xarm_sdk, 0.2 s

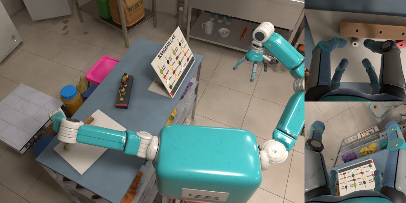R 439 -205 435, 0 0 -100, 0 100 0, 126, tips 0 -73 123, 72 0 123, 0 72 123, -72 0 123. L 189 750 69, 1 0 -100, 96 29 1, 46, tips 0 30 124, 30 0 124, 0 -30 123, -30 0 123. Base. Camera -491 124 1313, 61 11 -78, 12 -99 -5
right.set_servo_cartesian([439.2, -204.8, 434.9, 179.9, -0.1, 180.0])
right.set_gripper_position(850)
right.move_thumb(0.0, -72.6, 123.2)
right.move_index(72.4, 0.0, 123.3)
right.move_middle(0.0, 72.4, 123.3)
right.move_ring(-72.4, 0.0, 123.3)
left.set_servo_cartesian([189.3, 750.0, 69.2, 179.4, 0.5, 106.6])
left.set_gripper_position(313)
left.move_thumb(0.0, 29.8, 123.6)
left.move_index(29.9, 0.0, 123.8)
left.move_middle(0.0, -30.0, 123.3)
left.move_ring(-29.9, 0.0, 123.5)
base.move(0.0, 0.0, 0.0)

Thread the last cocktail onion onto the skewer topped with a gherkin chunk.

right.set_servo_cartesian([439.1, -204.8, 434.9, 179.9, -0.1, 180.0])
left.set_servo_cartesian([183.4, 739.0, 60.6, 179.3, 0.5, 106.7])
left.move_thumb(0.0, 29.2, 123.5)
left.move_index(29.3, 0.0, 123.7)
left.move_middle(0.0, -30.1, 123.2)
left.move_ring(-29.3, 0.0, 123.4)
